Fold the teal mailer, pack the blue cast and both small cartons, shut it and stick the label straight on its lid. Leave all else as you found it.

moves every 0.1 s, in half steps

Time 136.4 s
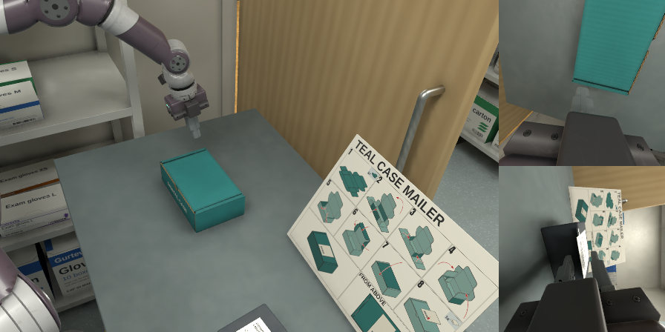C540 R498694348571511570508401508016e435623322 L473679495517598506415518450000e408583472

hold
hold
R496500500
R494490498498500500500
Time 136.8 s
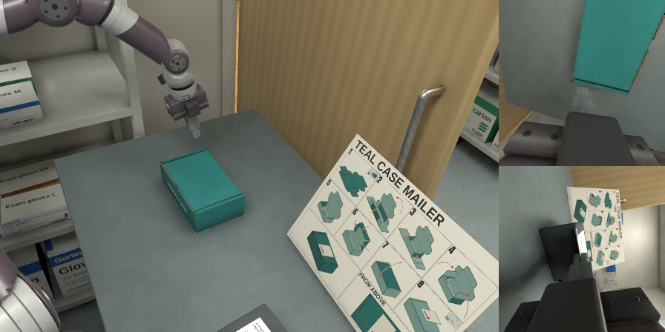C540 R498693348571510570508401506000e436623322 L473679495517598506415518450000e408583472

R488474494
R476442490
R468420498
R470434536
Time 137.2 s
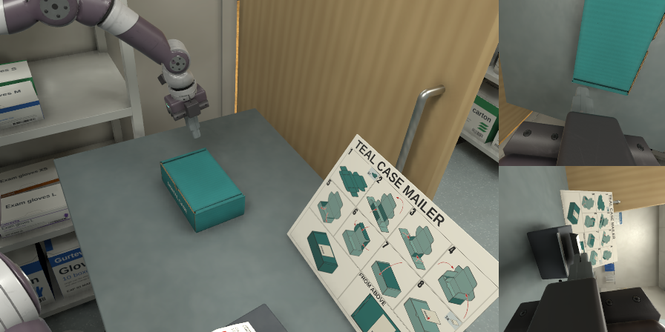C540 R493681347571511569508401508000e433612322 L472679494517598506415518450000e408583472

R473464576500500498500
R479486596
R479496604
R477498602502500500500
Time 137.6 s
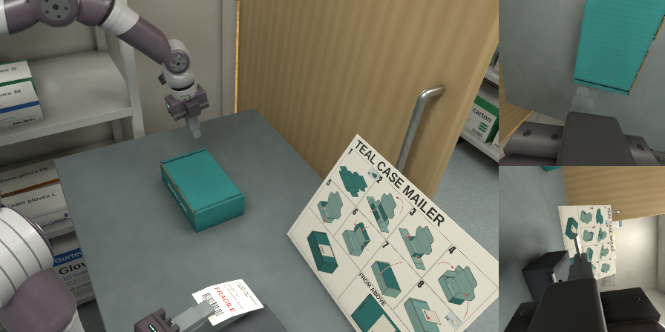C540 R489678368572511569508401508000e434604332 L473679495517598506415518450000e408584472

R477498600
R477498602500502498500
R477500602500502498500
R477500602
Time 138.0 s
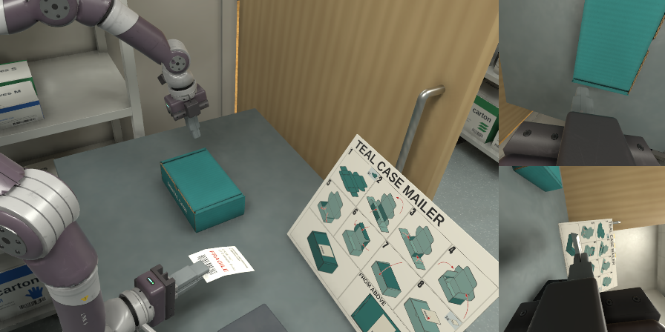C540 R485679389573511568508401508000e438603348 L473679495517598506415518450000e408583472

R477500602502500500500
R477498602502502500500
R477498602
R477498604
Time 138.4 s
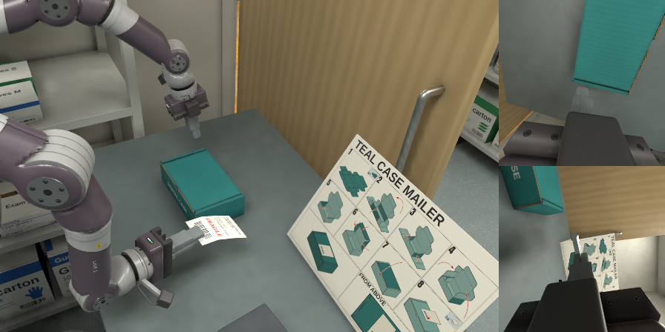C540 R481679411574511567508401507000e438603369 L473679495517598506415518450000e408583472

R475498602502502500500
R475500602
R475502602500502500500
R475502600500502500500
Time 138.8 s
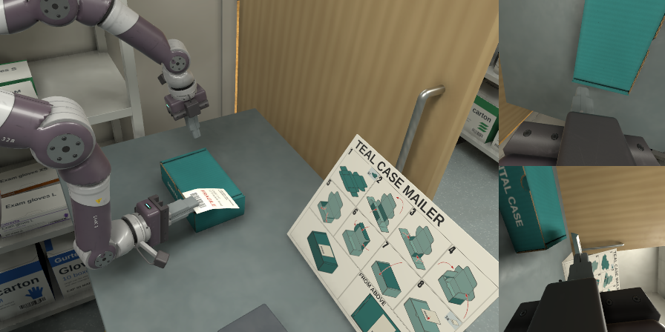C540 R476680433575511566508401507000e432604391 L472679495517598506415518450000e408583472

R475502600
R475504600
R473508598500502500500
R471510600
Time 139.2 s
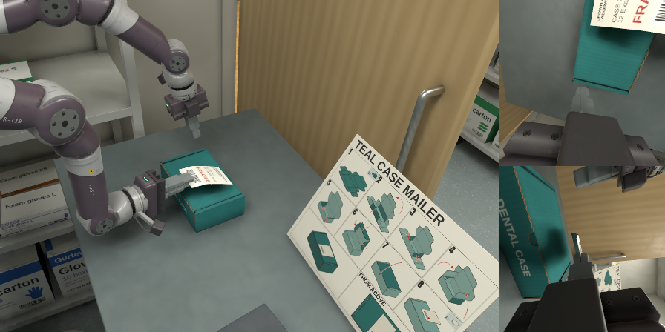C540 R471682454576510565507401507000e422606407 L472679495517598506415518450000e408583472

R473508592500502502500
R483502556
R494498518
hold
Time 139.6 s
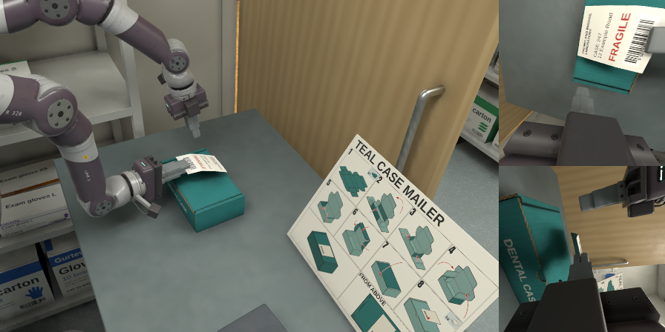C540 R468682465576511564508401507000e416608415 L472679495517598506415518450000e408583472

hold
hold
hold
R500500496
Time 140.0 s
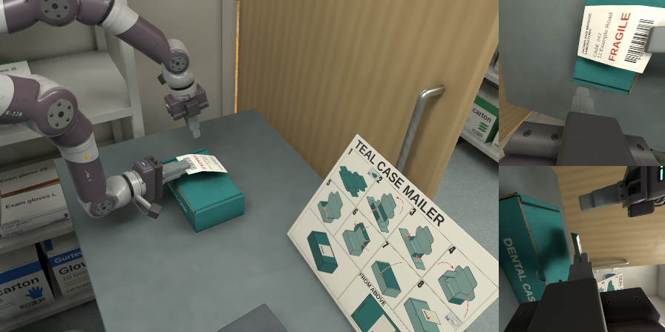C540 R469682464576511564508401507000e416608415 L472679495517598506415518450000e408583472

hold
hold
hold
R496508496 L508500480488502496500
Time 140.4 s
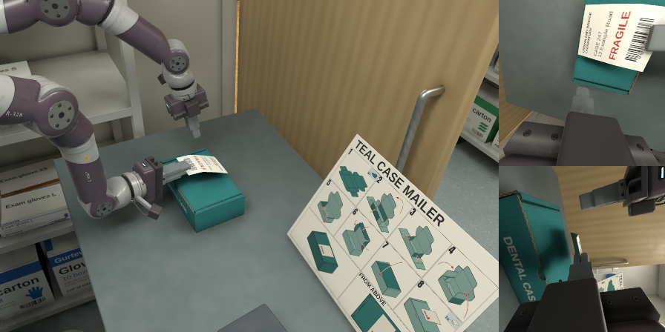C540 R469683464576511564508401507000e417608415 L473679494518598505415518450000e408583472

R494518494 L520500462478504490500
R494522492 L525500456474504490500
R494522492502500498500 L527502452474504490500
R496526494 L535512436482502492500
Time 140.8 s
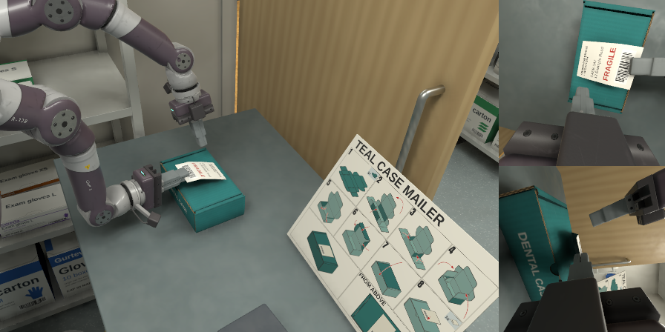C540 R468688463576510564507400507000e417613415 L479680485525596487415515449000e409586473

R498528498 L543524427
R498520498 L537542434
R498510496 L527550450
R498504498 L512544472
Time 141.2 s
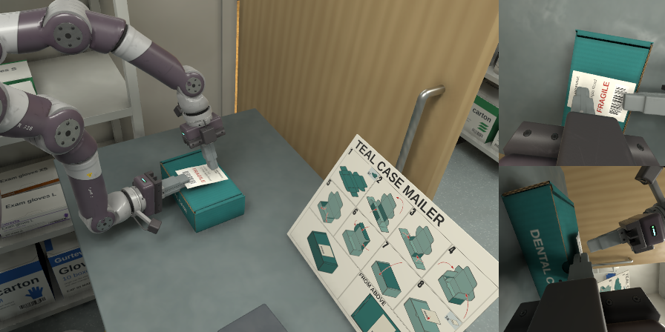C540 R468692462576510564507400506000e417618415 L486688473525596485415514449000e414595467

L502532492
L498524498
R498496500500500500514 L498518500
R498492498 L498514498
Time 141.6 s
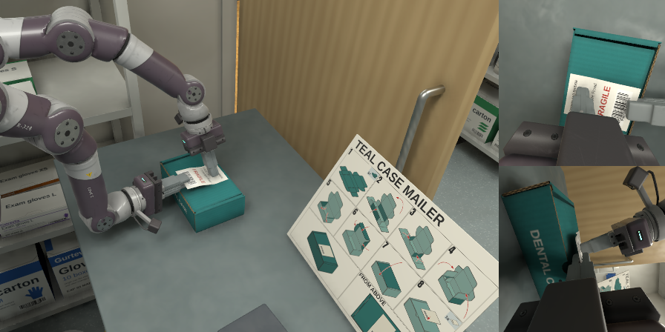C540 R468692463576509564507400506013e417618415 L486693472526596485415515449000e415599467

R498486498
hold
R496496496
R476496480
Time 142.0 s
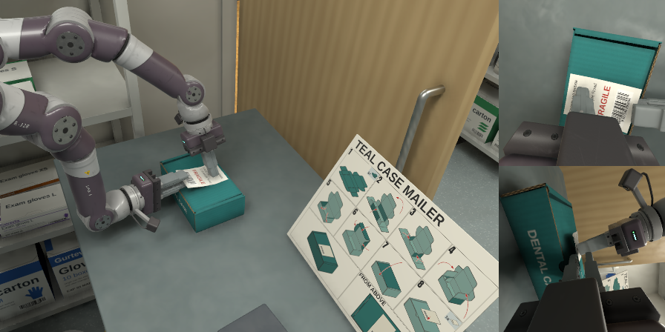C540 R467690461576510564507400506014e417617415 L486693472526596485415515449000e415600467

R458490461500500500508 L498508498
R469478444 L498494498
R493466432500500500514 L494480496
R519460424 L474480484
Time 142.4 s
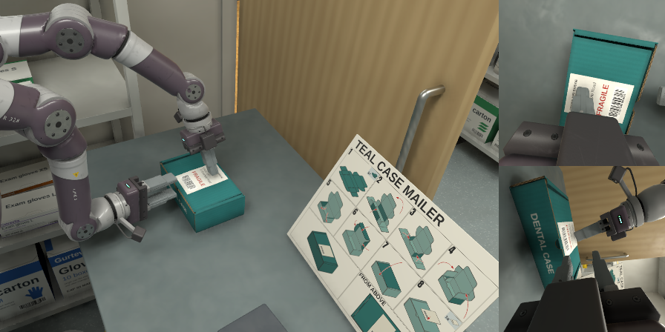C540 R462685449576511564508401507037e416611411 L485691471526595485415515449000e415598466

R537460424502500498513 L454494471
R545460423 L462510478
R543462429 L484520490
R527478458 L496520498
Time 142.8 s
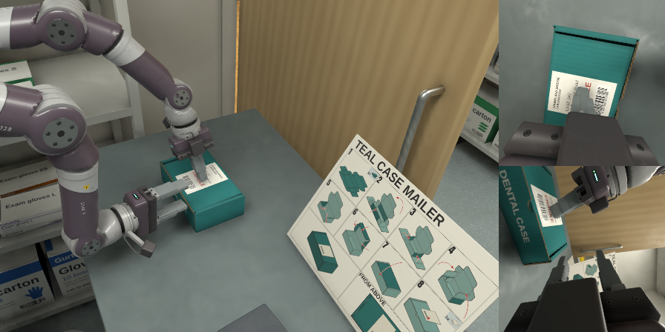C540 R471677434576510564508401506050e427603398 L479693467526596485415515449000e413593465

R510492486
L496494502
L492478498
L470478484
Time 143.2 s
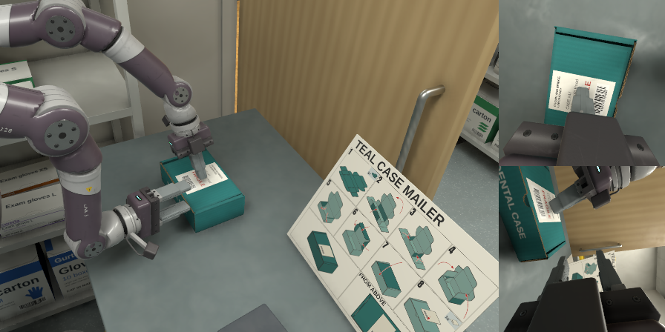C540 R472677434576510564508400506050e428603396 L478691467526596485415515449000e413591464

L448494469
L458510475
L480520488
L494522498
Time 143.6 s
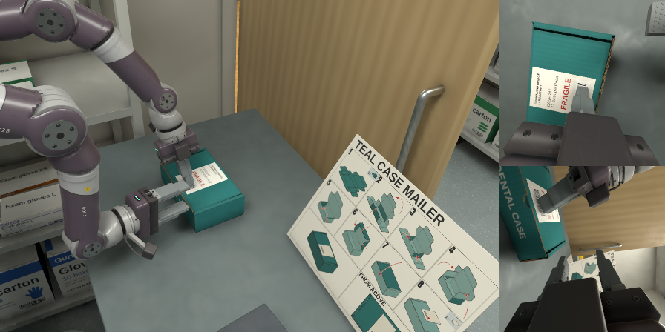C540 R471677433576510564508400506050e428603396 L471694463526596485415515449000e411587462

L498508502498502502510
L494468506500502500507
L486428516500500500521
L470414538502500498500
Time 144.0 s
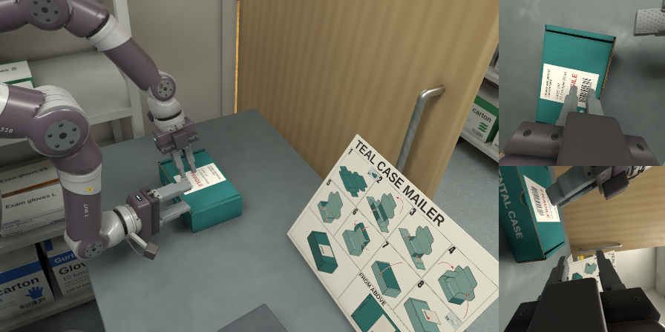C540 R472677433576510564508400506050e428603396 L470684466526595485415515450026e408581463

L449430559502500498532
L441444573502500498500
L443454573502500498500
L463474546
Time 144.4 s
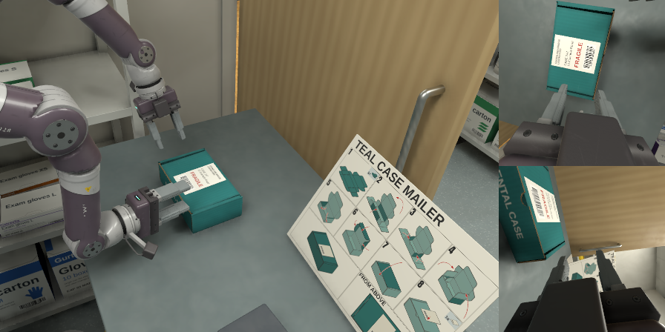C540 R471677433576510564508400506050e428603396 L458673480528595486415518450050e398569470

L488490514500500500500
L498496500
hold
hold
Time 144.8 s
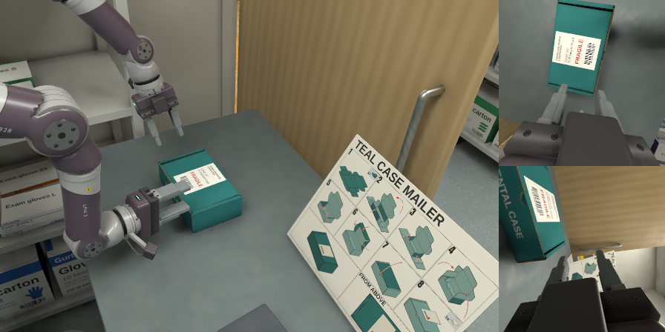C540 R472677433576510564508400506050e428603396 L458673481528595486415518450050e397568471

hold
hold
hold
hold
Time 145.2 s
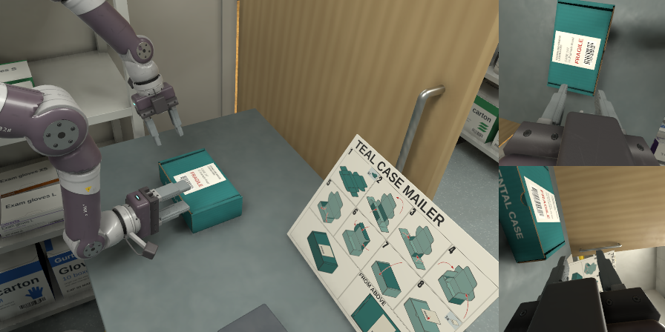C540 R472677433576510564508400506050e428603396 L458673481528595486415518450050e397568471

hold
hold
hold
hold
